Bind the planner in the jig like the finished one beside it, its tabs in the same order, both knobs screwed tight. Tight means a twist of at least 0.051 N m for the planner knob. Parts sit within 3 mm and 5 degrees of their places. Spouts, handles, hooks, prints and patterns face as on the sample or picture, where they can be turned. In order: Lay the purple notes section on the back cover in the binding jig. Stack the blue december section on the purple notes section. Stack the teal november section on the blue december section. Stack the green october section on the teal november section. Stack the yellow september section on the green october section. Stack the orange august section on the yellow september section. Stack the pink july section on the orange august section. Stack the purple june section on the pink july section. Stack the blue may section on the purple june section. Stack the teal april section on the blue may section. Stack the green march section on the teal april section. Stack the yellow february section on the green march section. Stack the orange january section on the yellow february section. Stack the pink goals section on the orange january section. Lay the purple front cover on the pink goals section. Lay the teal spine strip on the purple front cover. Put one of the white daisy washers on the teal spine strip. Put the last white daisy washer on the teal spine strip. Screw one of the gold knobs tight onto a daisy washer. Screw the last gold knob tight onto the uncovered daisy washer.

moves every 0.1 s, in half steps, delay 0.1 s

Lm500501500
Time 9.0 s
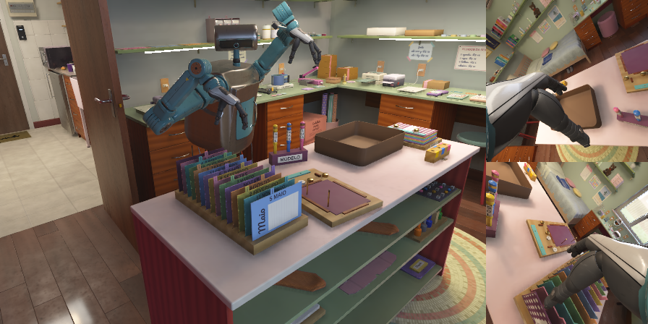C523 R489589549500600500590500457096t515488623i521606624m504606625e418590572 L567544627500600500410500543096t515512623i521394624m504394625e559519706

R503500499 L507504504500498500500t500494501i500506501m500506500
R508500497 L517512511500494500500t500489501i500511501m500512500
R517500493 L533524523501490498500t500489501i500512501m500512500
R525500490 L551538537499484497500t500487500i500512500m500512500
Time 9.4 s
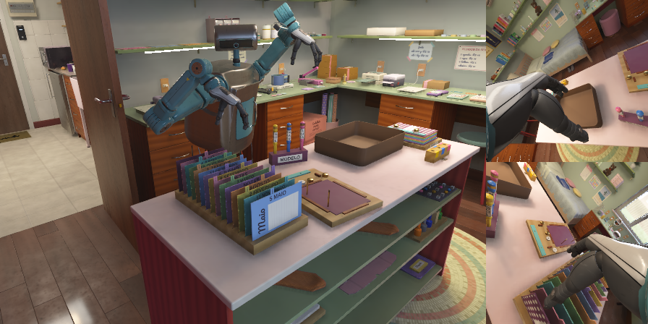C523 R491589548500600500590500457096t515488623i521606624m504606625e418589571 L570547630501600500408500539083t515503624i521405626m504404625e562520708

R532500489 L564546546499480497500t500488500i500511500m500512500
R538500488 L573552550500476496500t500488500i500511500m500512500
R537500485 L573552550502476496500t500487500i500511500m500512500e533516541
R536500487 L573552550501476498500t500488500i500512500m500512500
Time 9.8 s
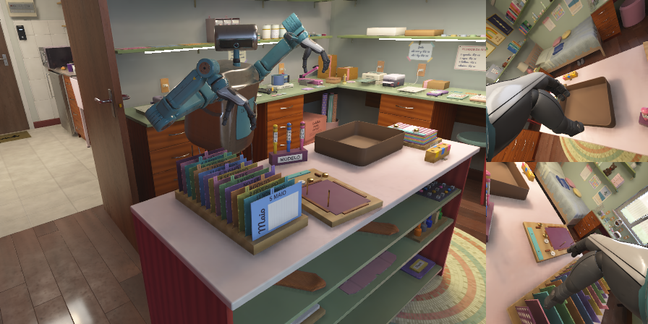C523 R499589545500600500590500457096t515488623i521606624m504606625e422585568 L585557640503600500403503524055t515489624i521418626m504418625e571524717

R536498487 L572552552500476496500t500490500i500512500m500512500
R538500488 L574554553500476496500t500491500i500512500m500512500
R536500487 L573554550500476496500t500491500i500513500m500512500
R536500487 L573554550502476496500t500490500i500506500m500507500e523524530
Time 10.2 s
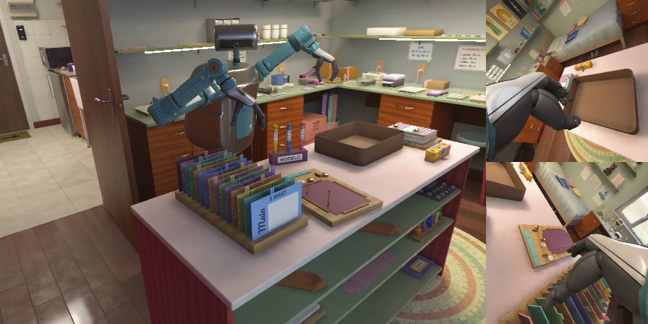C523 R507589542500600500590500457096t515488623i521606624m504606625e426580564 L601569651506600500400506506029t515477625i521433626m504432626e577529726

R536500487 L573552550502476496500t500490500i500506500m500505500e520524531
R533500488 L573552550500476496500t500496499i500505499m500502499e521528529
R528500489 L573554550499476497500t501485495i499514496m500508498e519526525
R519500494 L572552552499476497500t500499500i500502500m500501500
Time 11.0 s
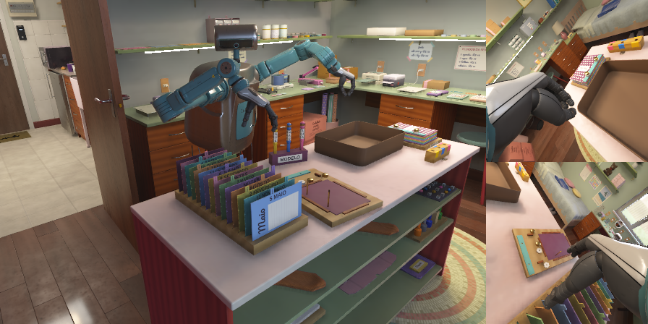C523 R515589539500600500590500457096t515488623i521606624m504606625e431576561 L633592674510599503405510471010t515465623i521441625m504440625e586542736

L555540537500482496500t500502501
L537526525501488498500
L520514514501494498500
hold
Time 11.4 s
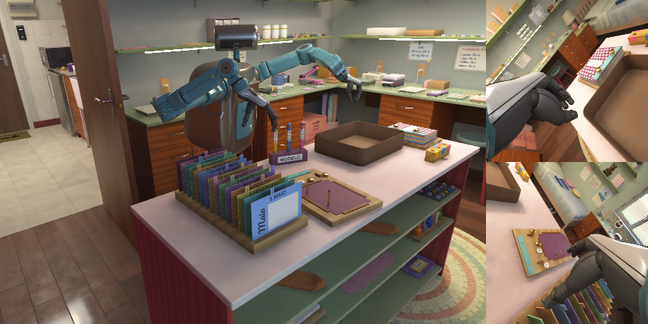C523 R515589539500600500590500457096t515488623i521606624m504606625e431576561 L642598680511599505408512462012t515467624i521440625m504439625e588547737

hold
hold
hold
B501500495
B503499488
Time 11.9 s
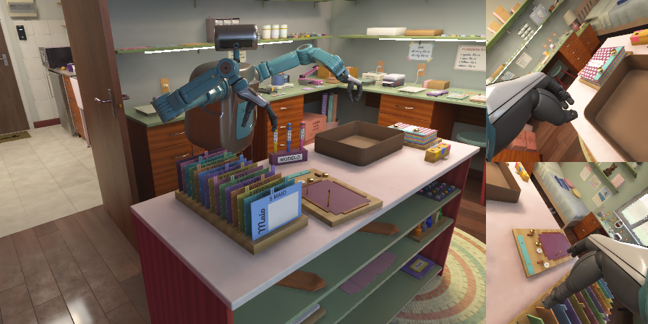C523 R515589539500600500590500456096t515488623i521606624m504606625e430576561 L642598679511599505408512462012t515467624i521440625m504439625e588547736

B504498480
B506497473
B508496465
B509495458
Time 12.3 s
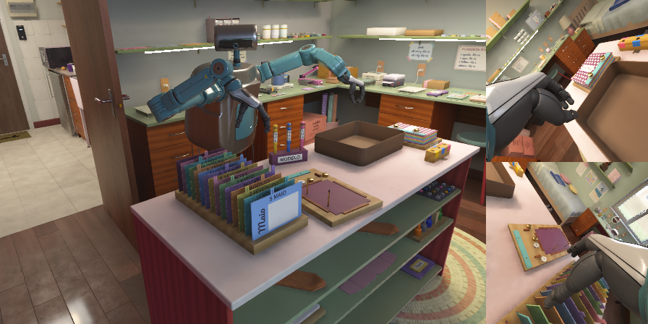C523 R505589534500600500587500450096t515488623i521606624m504606625e422576563 L642598665512599504406512468012t515467624i521440625m504439625e593547724

B510495451
B512494446
B513493440
B514493435
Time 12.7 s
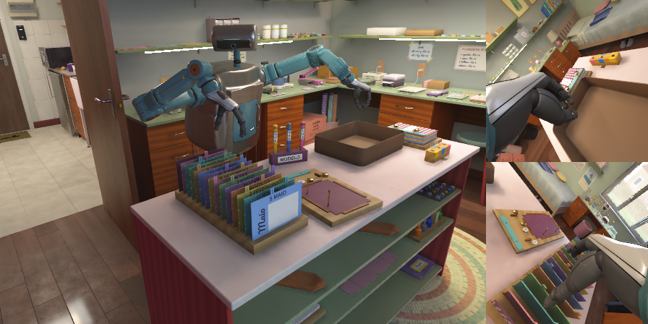C523 R483589526500600500578500437096t515488623i521606624m504606625e404576568 L639598634512599502402512484012t515467624i521440625m504439625e599547698

B515492431
B515492427
B516491424
B517491422
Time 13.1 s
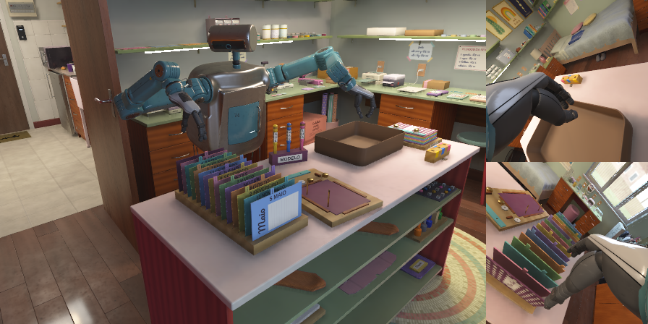C523 R450589521500600500562500421096t515488623i521606624m504606625e381576579 L626598591512599499401512506012t515467624i521440625m504439625e601547661

B517491420
B517491420
B517491420
B517491421
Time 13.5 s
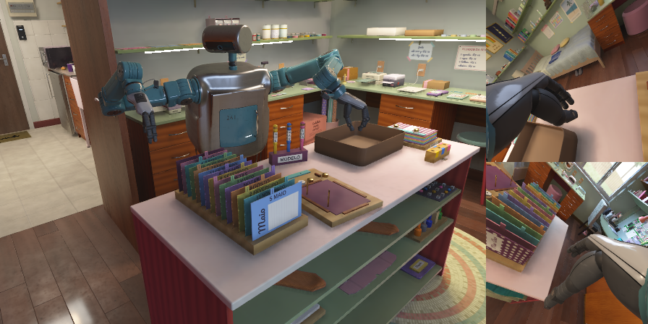C523 R412589524500600500541500409096t515488623i521606624m504606625e360576598 L600598549512599496405512530012t515467624i521440625m504439625e594547622

B516491422
B516491424
B515492428
B514492432
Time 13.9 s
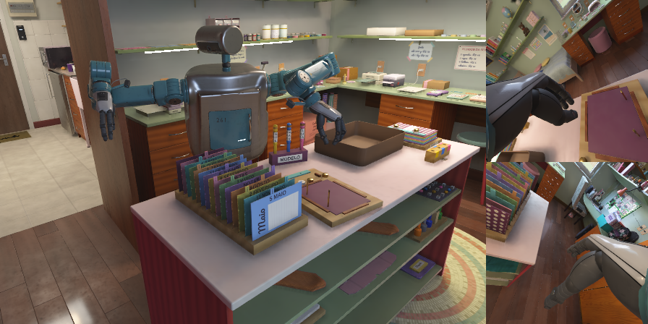C523 R377589536500600500517500402096t515488623i521606624m504606625e345576619 L566598514511599494416512552012t515467624i521440625m504439625e578547588

B514493436
B513494441
B511494447
B510495453
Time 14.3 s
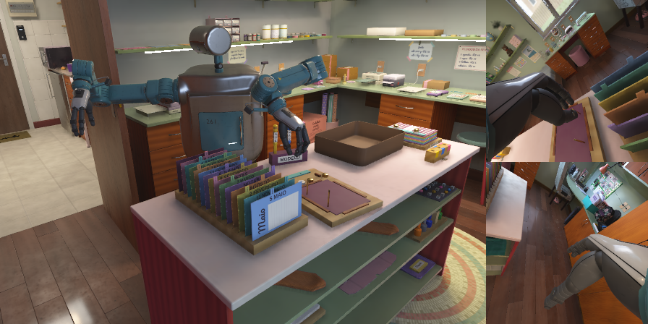C523 R352589551500600500498500400096t515488623i521606624m504606625e337576638 L533598493509599492427512567012t515467624i521440625m504439625e560547564

B509496459
B507496466
B506497474
B504498482
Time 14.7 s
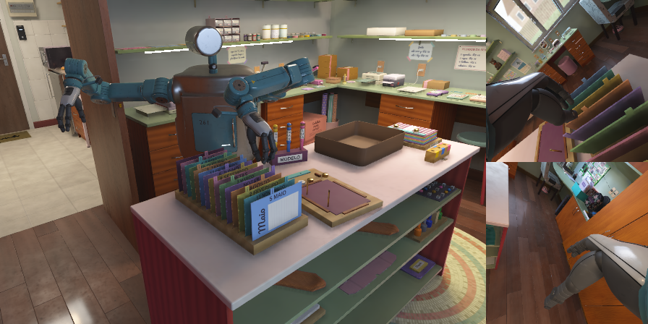C523 R338589563500600500486500401096t515488623i521606624m504606625e334576650 L511598484508599491436512576012t515467624i521440625m504439625e548547552

B502499490
hold
hold
hold
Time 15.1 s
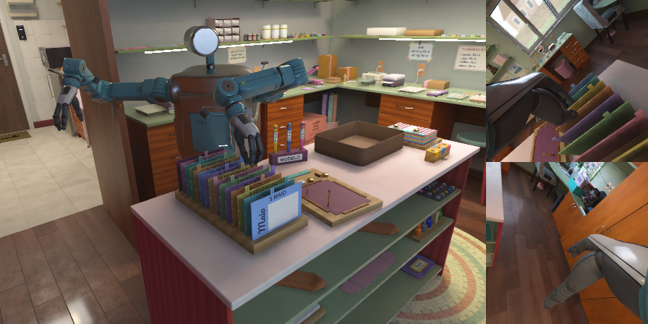C523 R336589566500600500483500401096t515488623i521606624m504606625e334576652 L506598482508599490438512577012t515467624i521440625m504439625e546547550

hold
hold
L501506503
L501514503500498500500
L501528503
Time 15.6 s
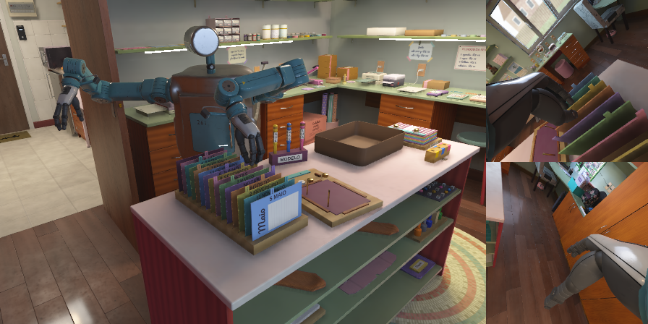C523 R336589565500600500483500401096t515488623i521606624m504606625e334576652 L506599483508599490438512577012t515467624i521440625m504439625e546547550

L500540504
L501548503
L500550500
L500550500
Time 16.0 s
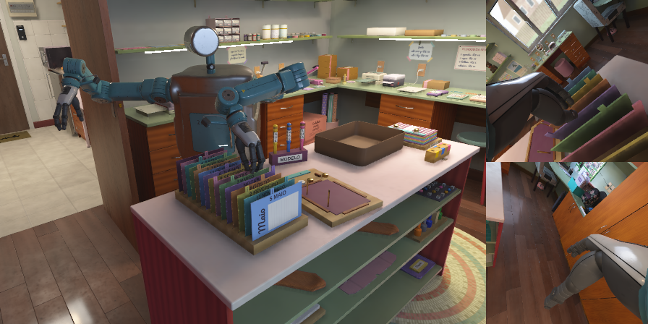C523 R336589565500600500483500401096t515488623i521606624m504606625e334576652 L506608483508599490437512577012t515467624i521440625m504439625e546552549

L501544498
L504532497e496510496
L504520497
hold
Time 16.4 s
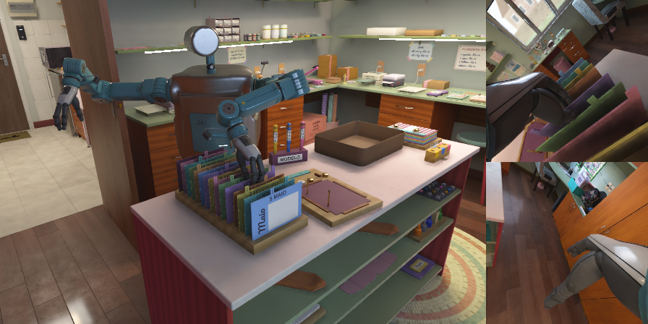C523 R336589565500600500483500401096t515488623i521606624m504606625e334575652 L507616483508599490437512577012t515467624i521440625m504439625e546555548

L500504500
hold
hold
Lt500497500i500503500m500503500
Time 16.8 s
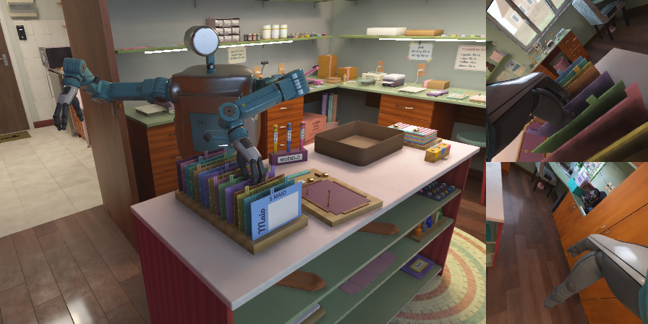C523 R336589565500600500483500401096t515488623i521606624m504606625e334576652 L507617483508599490437512577012t515467624i521440625m504439625e546555548

Lt500494500i500505500m500505500
Li500505500
Lt500495500i500506500m500505500
Lt500495500i500506500m500505500
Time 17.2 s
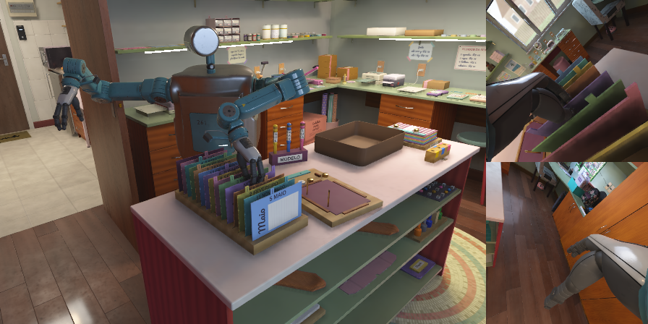C523 R336589565500600500483500401096t515488623i521606624m504606625e334576652 L507617483508599490437512577002t515462625i521445626m504444625e546555548

Lt500495500m500505500
Lt500497499i499503499m500500499
Lt501492497i499505498m500501499
Lt501488495i499507497m500502498
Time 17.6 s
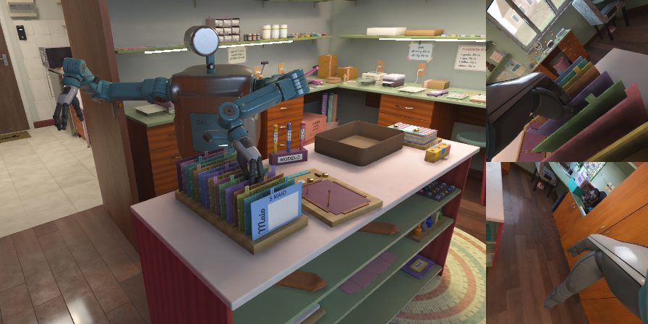C523 R336589565500600500483500401096t515488623i521606624m504606625e334576652 L507617483508599490437512577000t515461625i521447626m504446625e546555548

Lt501488495i499508496
L500498500t501487495i499509496m500505498
L500484500t501491498i500507498m500504499
L500464500i500507498
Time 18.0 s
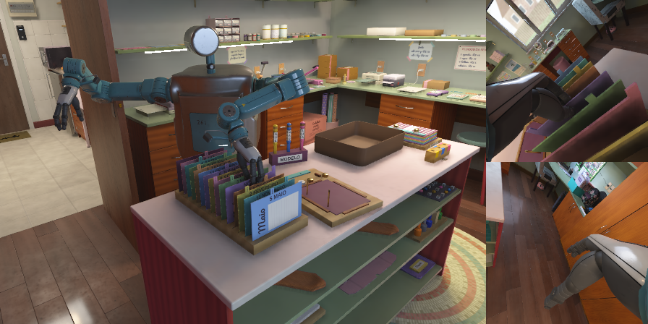C523 R336589565500600500483500401096t515488623i521606624m504606625e334576652 L507616483508599490437512577000t515460624i521447626m504446625e546555548

L500436500m500503499
L500412500
L500396500e493450514
L500390500
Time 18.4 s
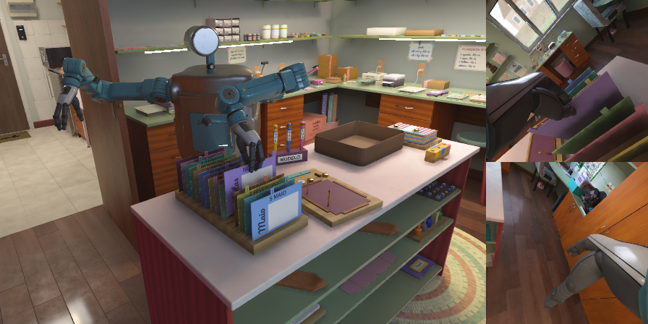C523 R336589565500600500483500401096t515488623i521606624m504606625e334575652 L507598483508599490437512577000t515460625i522447626m504446626e546547550

L500390500
L501398498
L505416494497504496500
L510436489494510495500e500474513
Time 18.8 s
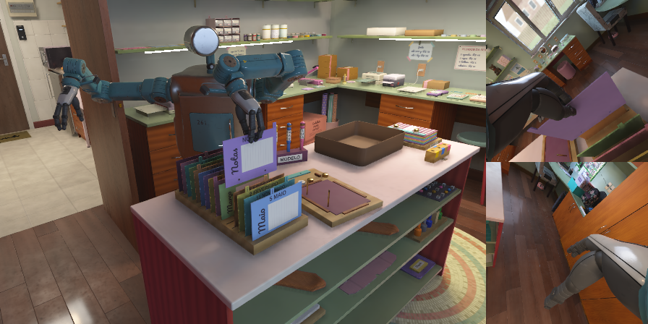C523 R336589565500600500483500401096t515488623i521606624m504606625e334575652 L507577482508599490438513578000t515460625i522447626m504446626e544539553

L521458481488518492500e520484514
L533472474483524489500e538494514
L540482469481528488500e550502516
L544488466480530490500
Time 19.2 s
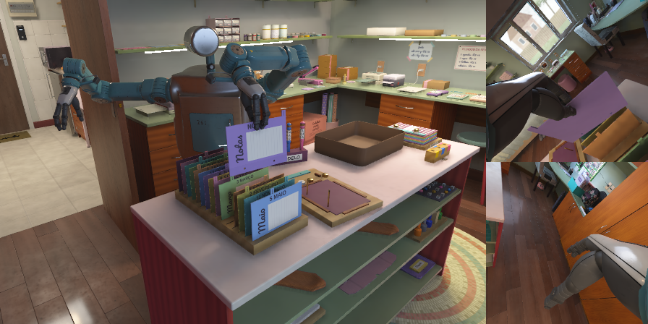C523 R336589565500600500483500401096t515488623i521606624m504606625e334576652 L514569476513597477453526584000t515460625i522447626m504446626e551537557

L548496464479530492500
L552502464478530491500
L555510463477530493500
L557514464479530494500
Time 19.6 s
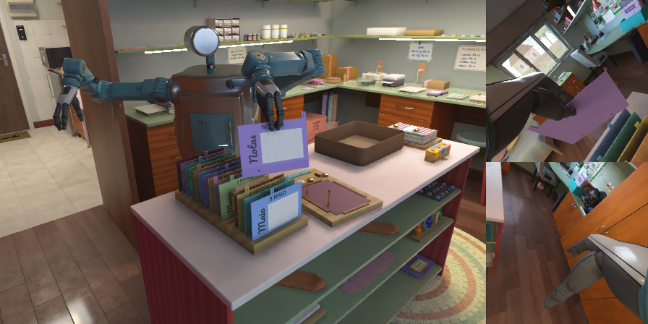C523 R336589565500600500483500401096t515488623i521606624m504606625e334576652 L526570467511590457478544587000t515460625i522447626m504446626e565543561

L556516468478530495500t501490496e563536530
L555518472477532497500
L553518475476532499500t501489496i499507497
L550518481476530499500t501490496
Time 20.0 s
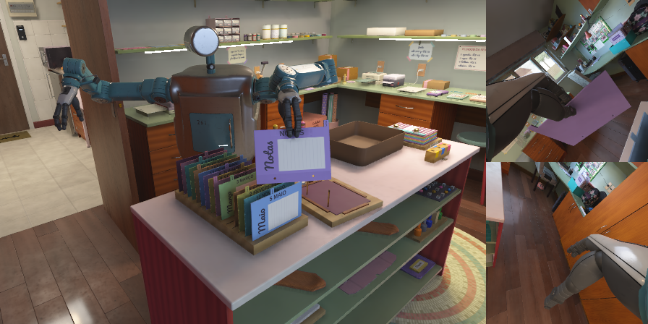C523 R336589566500600500483500401096t515488623i521606624m504606625e334576652 L536573461503582443496557582000t515460625i521447626m504446626e578551567

L549516487475530501500t501491497i499506498
L547516495476530503500
L547516501478530504500
L546514507478532504500
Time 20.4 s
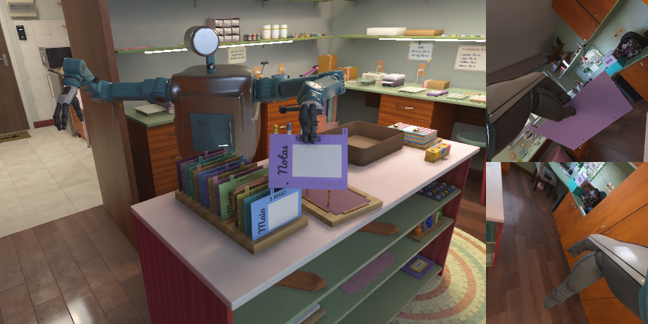C523 R336589565500600500483500401096t515488623i521606624m504606625e334576652 L546576459488571430512571570000t515460624i521447626m504446626e587561574

L545514514479532507500t501490497i499507497
L544514520480532508500
L542516528483534507500t501491497
L543518535483536507500t501490497
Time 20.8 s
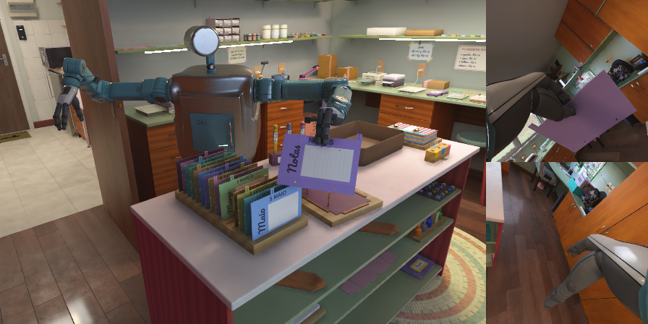C523 R336589565500600500483500401096t515488623i521606624m504606625e334576652 L556579464465558427525582552000t515460625i520447626m504446626e592568580

L543520544484536510500t501489496m501504498
L544524551486534511500t501488496i500508497
L544530563488534510500t501487496i500509497
L544536572489536508500
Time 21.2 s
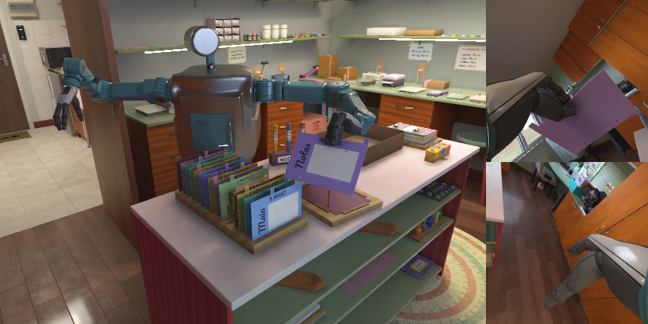C523 R336589565500600500483500401096t515488623i521606624m504606625e334576652 L564584474446549432530587538000t515460624i521447626m504446626e594572584

L543544578492534507500
L540550581495530506500
L536554583497526505500
L534558584498524504500
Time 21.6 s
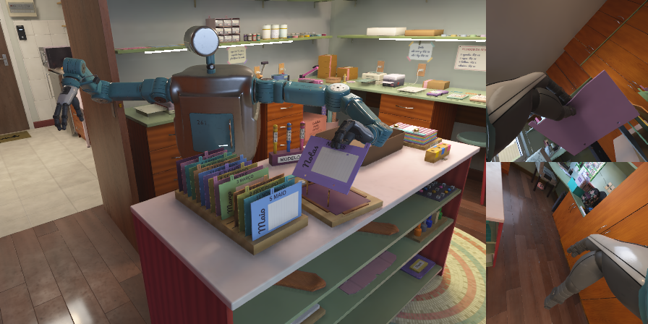C523 R336589565500600500483500401096t515488623i521606624m504606625e334576652 L572594492430543443533590527000t515460625i521447626m505446626e596576587

L531560585499518502500
L528560582500514500500
L522558572501510498500
L519554556504508496500
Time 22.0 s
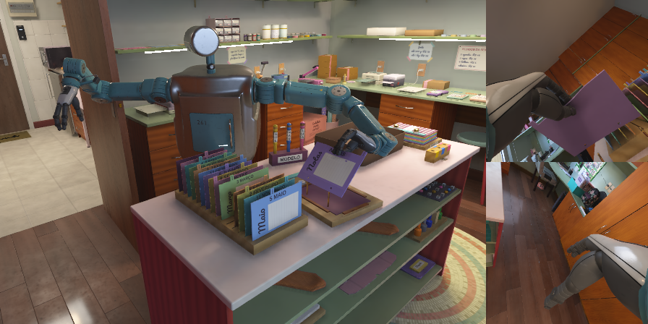C523 R336589566500600500483500401096t515488623i521606624m504606625e334576652 L579607510424542450536591523000t515460625i521447626m505446626e597579592

L517548538506504492500
L518544522507502490500t501491497i499506498
L518538513508502488500
L515534510508502488500
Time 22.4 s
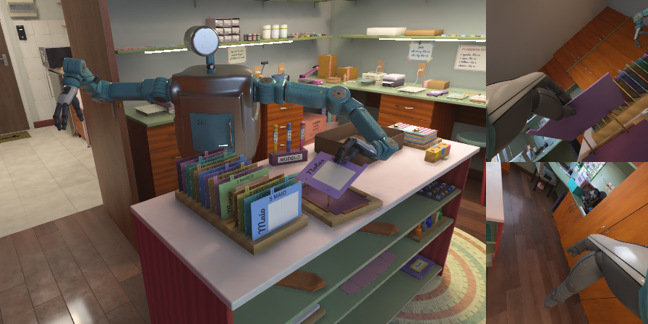C523 R336589565500600500483500401096t515488623i521606624m504606625e334576652 L583616516426550454542587526000t515460625i521447626m505446626e597581592

L510526507505500491500i499507497m500503498
L507516504503500495500
L504506502
L502502501
